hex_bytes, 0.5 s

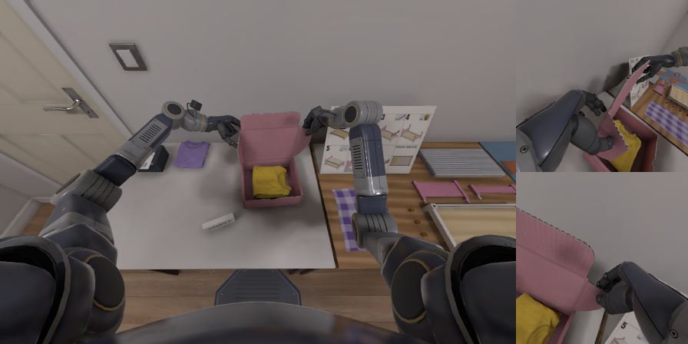R 186 478 501, -26 96 8, -9 -11 99, 0, tips 13 42 123, 24 53 125, 5 55 124, -10 43 56, -22 42 51. L -65 486 472, 68 62 -40, -50 0 -86, 48, tips 15 -15 124, 24 -78 125, 6 -78 125, -9 -41 66, -22 -39 59. Base. Head 0 56. Camera 1487, 0 83 56, 100 0 0

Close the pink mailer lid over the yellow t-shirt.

8057B67F8747798AA0FFF8107F781180080080080080080080080080080080080080B7FF80680481A80A8518057EF800800800800800800800800800800800800800800800800800800
